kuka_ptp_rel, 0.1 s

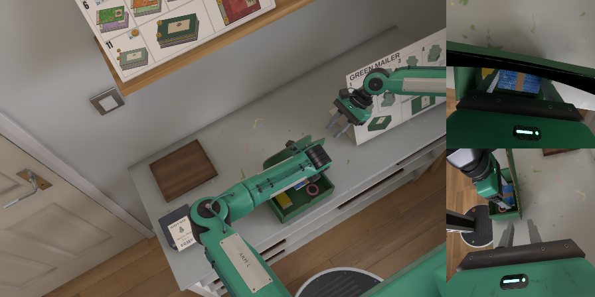R joints 78 55 -93 96 117 -55 -64, 591 -208 193, -2 63 -77, 100 3 0, 30. L joints 76 10 -103 93 62 -76 91, 540 -57 85, 20 1 -98, 3 -100 0, 89. Torso joints 731. Base. Camera 181 282 1186, 48 -12 -87, -47 -87 -14

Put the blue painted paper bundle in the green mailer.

R: PTP_REL {A1 -0.10, A2 -0.02, A3 -0.02, A4 -0.05, A5 -0.01, A6 0.08, A7 -0.10}
L: PTP_REL {A1 -1.20, A2 -0.47, A3 -0.78, A4 -1.73, A5 -0.93, A6 1.31, A7 -0.40}
L: GRIP(82.2)
SET_torso({t1 1.1})
